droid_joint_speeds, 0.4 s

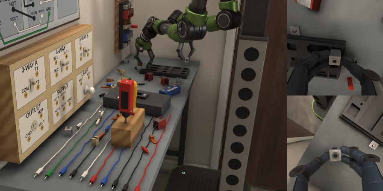R joints 30 -20 109 -34 -110 -77, 222 -354 909, -8 16 -98, 79 61 3, 20, tips 0 -18 145, 12 19 146, -12 19 146. L joints -50 10 78 -27 -59 -118, 421 -156 904, -5 -17 -98, 100 0 -5, 20, tips 0 18 145, 12 -19 146, -12 -19 146. Torso joints 799. Base. Camera -35 1703 1492, 22 -90 -38, -97 -25 4

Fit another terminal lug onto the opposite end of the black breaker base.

[0.00, 0.00, 0.00, 0.00, 0.00, 0.00, 0.96, 0.000, 0.000, 0.000, 0.000, 0.000, 0.000, 0.000, 0.000, 0.000, 0.00, 0.00, -0.05, -0.01, 0.04, 0.02, 0.96, 0.000, 0.000, 0.000, 0.000, 0.000, 0.000, 0.000, 0.000, 0.000, 0.000, 0.000, 0.000, 0.000]
